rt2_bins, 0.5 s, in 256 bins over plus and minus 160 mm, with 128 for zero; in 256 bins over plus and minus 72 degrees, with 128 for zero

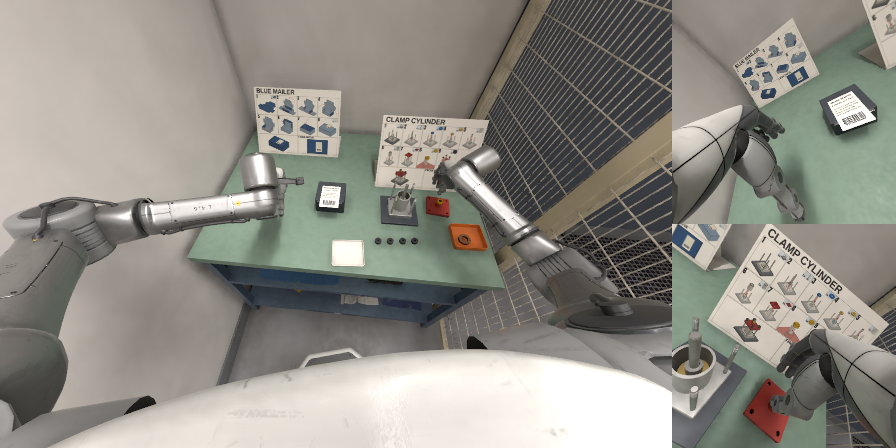R 675 -498 137, 1 2 -100, 97 -23 0, 36, tips 14 25 134, 26 77 135, 7 77 135, -11 44 71. L 643 81 209, 0 0 -100, -100 0 0, 104, tips 9 10 133, 25 -112 135, 6 -113 135, -11 -113 131. Base. Camera 128 -13 756, 57 -9 -82, -16 -99 0

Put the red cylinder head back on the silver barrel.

0 127 98 87 127 129 129 166 128 128 128 128 128 128 128 128 128 128 128 128 128 128 128 128 128 128 0 128 128 128 128 128 128 128 128 128 128 128 128 128 128 128
